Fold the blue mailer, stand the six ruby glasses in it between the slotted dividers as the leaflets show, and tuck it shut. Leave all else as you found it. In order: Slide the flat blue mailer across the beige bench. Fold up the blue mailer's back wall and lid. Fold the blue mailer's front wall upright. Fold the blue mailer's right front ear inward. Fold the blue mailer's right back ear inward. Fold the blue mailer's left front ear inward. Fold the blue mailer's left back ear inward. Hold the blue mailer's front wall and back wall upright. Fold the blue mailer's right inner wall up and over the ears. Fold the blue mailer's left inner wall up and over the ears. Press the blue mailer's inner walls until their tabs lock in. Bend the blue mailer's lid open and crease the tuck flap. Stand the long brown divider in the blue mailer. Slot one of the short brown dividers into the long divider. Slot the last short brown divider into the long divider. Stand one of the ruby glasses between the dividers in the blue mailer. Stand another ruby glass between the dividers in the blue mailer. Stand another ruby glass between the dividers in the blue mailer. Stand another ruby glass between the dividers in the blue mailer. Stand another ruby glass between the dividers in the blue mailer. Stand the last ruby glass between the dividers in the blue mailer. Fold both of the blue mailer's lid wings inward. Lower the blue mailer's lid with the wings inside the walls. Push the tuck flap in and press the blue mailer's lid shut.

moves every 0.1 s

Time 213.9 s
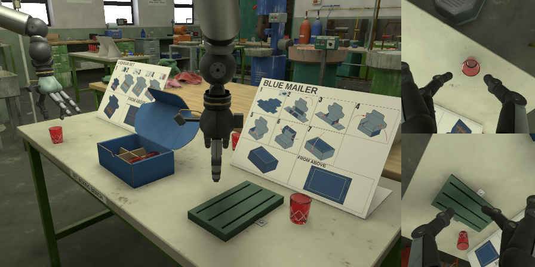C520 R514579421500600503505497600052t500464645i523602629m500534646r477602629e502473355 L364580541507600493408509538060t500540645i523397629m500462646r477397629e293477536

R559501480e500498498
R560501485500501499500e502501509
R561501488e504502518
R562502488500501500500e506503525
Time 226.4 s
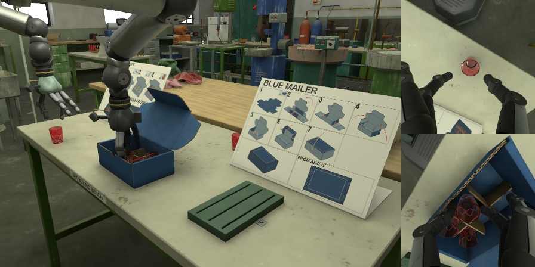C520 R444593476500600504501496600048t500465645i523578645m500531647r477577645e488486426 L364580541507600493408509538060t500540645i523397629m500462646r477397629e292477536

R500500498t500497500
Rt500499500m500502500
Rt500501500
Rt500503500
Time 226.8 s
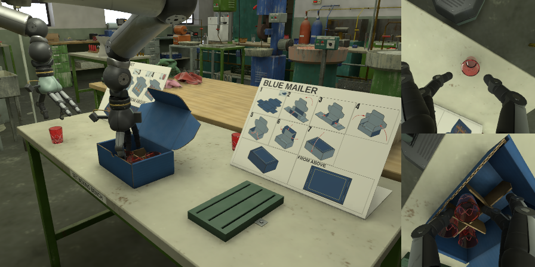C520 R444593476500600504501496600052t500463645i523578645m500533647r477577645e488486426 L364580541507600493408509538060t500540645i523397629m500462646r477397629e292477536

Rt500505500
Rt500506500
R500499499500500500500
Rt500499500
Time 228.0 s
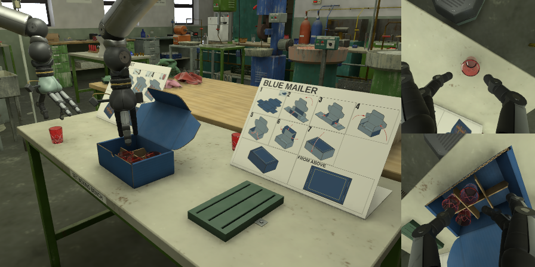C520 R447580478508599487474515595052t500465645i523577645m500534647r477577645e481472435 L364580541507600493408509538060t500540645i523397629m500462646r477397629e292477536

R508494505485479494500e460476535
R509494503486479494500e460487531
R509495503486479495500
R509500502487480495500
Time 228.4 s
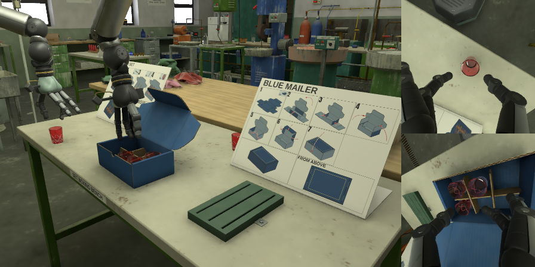C520 R451578480523593471448537577052t500464645i523577645m500534647r477577645e465465448 L363580541507600493408509538060t500540645i523397629m500462646r477397629e293477536

R507506502489483495500
R504513500493489497500
R502518499
R502519497
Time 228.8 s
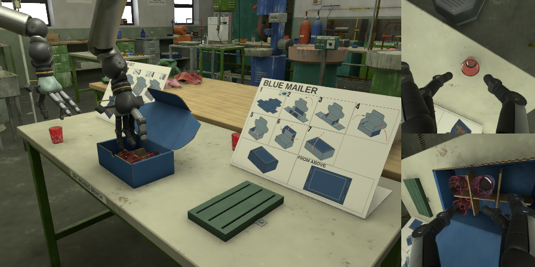C520 R453585480530589466440545566052t500464645i523577645m500534647r477577645e456470454 L363580541507600493408509538060t500540645i523397629m500462646r477397629e293477536

R502515495
R504508494
R505502494500500499500
R503500494
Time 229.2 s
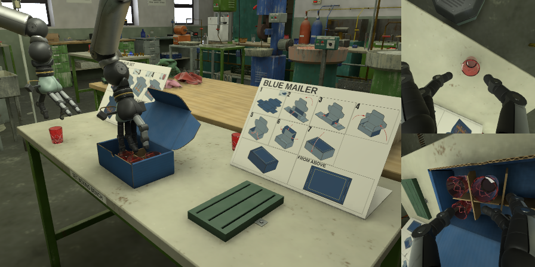C520 R455588478531589466440546566052t500464645i523577645m500534647r477577645e456473453 L364580541507600493408509538060t500540645i523397629m500462646r477397629e293477536

R502499495
R502499496
hold
hold
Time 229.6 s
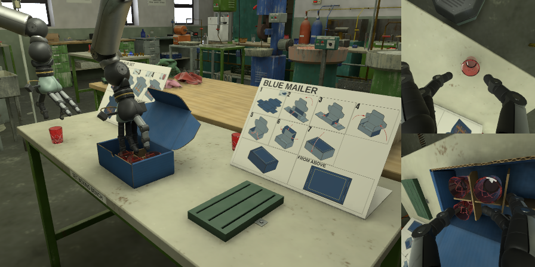C520 R456588477531589466440546566052t500464645i523577645m500534647r477577645e458473453 L364580541507600493408509538060t500540645i523397629m500462646r477397629e293477536

hold
hold
R501499498
R502499497
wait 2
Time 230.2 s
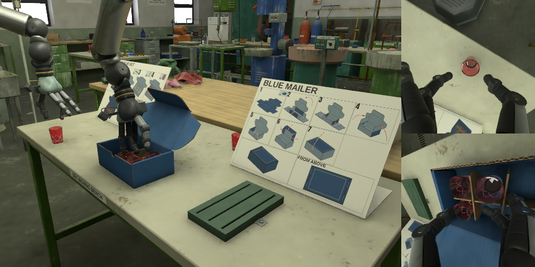C520 R456588477531589466440546566052t500464645i523577645m500534647r477577645e458473453 L364580541507600493408509538060t500540645i523397629m500462646r477397629e293477536

hold
hold
R498498500t500497500i500525484m500503500r500521488
R496495502t500496500m500504500r500525484
R496482502t500496500i500518489r500518489
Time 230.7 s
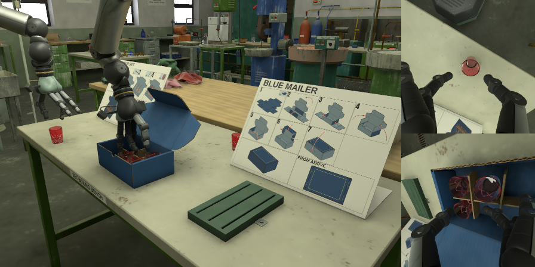C520 R455586478531589466440546566057t500462645i523598633m500537647r477596634e457473453 L364580541507600493408509538060t500540645i523397629m500462646r477397629e293477536

R499469500501500501500i500508494r500510492
R502463493503500503500
R506466485506500506500e531466475 L500499498
R511475474511500510500e550468456 L500503498501500501500
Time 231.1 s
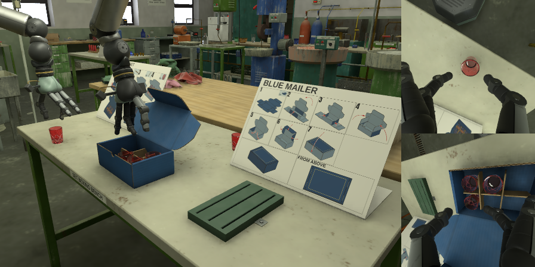C520 R456572474525593473437537569059t500461645i523602630m500538647r477601630e466460446 L363580541507600493408509538060t500540645i523397629m500462646r477397629e293477536

R515485465516500514500e564479436 L499508498503500502500
R517490460517500516500r500502498e564487422 L499511497503499502500
R520493452515500515500e556493413 L499517497503500502500
R521496447512500511500 L497521498503500502500
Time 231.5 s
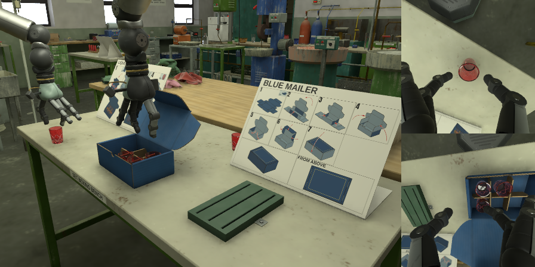C520 R464568456504600495433506574060t500460645i523602630m500538647r477601631e492453414 L363587540504600497408504538060t500540645i523397629m500462646r477397629e296478538

R521501444508500507500e533515416 L497519499e507510504
R521505445e523524425 L498513499e504507501
R522507445e514525431 L499506500
R523506446e506522433
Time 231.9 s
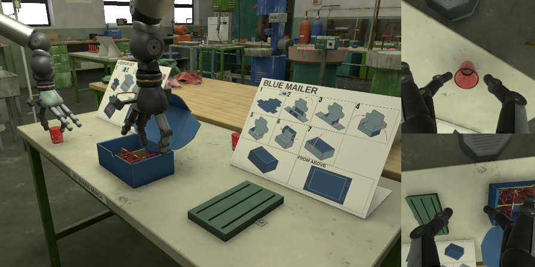C520 R474570433500600500433500574060t500460645i523602630m500538647r477601631e503461379 L362592541503600498408504538060t500540645i523397629m500462646r477397629e298480538

R523507444
R521506447
R518505456
R513504467e489516460
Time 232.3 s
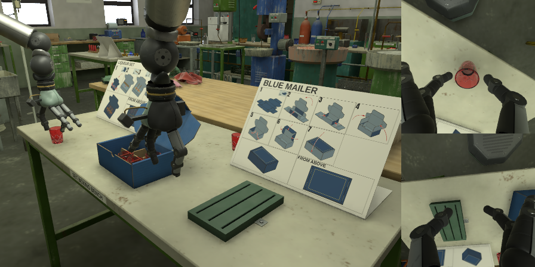C520 R483573412500600500433500574060t500460645i523602630m500538647r477601631e501468350 L363592540503600498408504538060t500540645i523397629m500462646r477397629e298480538

R506502483 Le502500501
hold
hold
R500500500 L499501499
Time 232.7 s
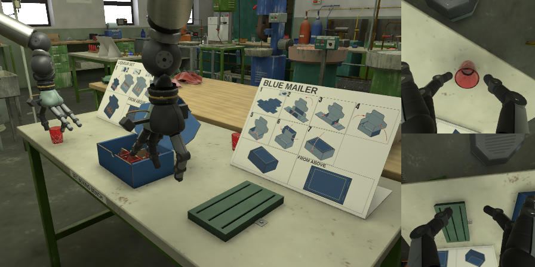C520 R484573410500600500433500574060t500460645i523602630m500538647r477601631e499470345 L363592541503600498408504538060t500540645i523397629m500462646r477397629e298480539

hold
hold
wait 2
L500499499t500498500m500502500
Lt500495500m500505500
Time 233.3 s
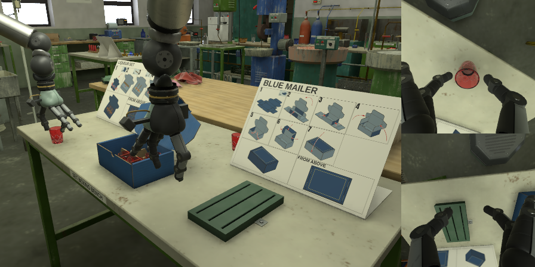C520 R484573410500600500433500574060t500460645i523602630m500538647r477601631e499470345 L363592540503600498408504538059t500540645i523397629m500462646r477397629e298480539

hold
Lt500495500m500505500
Lt500495500m500505500
Lt500495500m500505500
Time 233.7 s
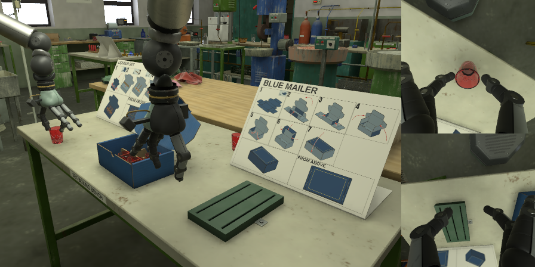C520 R484573410500600500433500574060t500460645i523602630m500538647r477601631e499470345 L363592540503600498408504538050t500535645i523397629m500467647r477397629e298480539

Lt500495500m500505500
Lt500495500m500505500
Lt500499500m500502500
Lt500496499i500503502m500508498r500503502
Lt500492498i500506505m500513496r500506505
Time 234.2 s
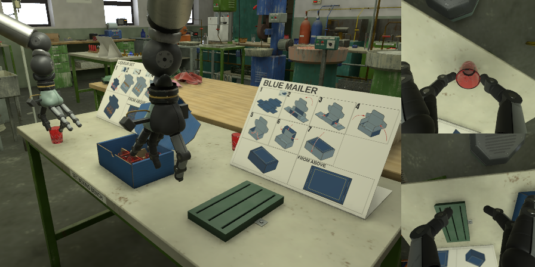C520 R484573410500600500433500574060t500460645i523602630m500538647r477601631e499470345 L363592540503600498408504538042t500531645i523399630m500471647r477399630e298480539

Lt500490498i500506505m500515496r500506505
L500497499t500489497i500506505m500515496r500506505
L504486497500502500500i500506505r500506505
L512476493500505500500i500507505r500507505
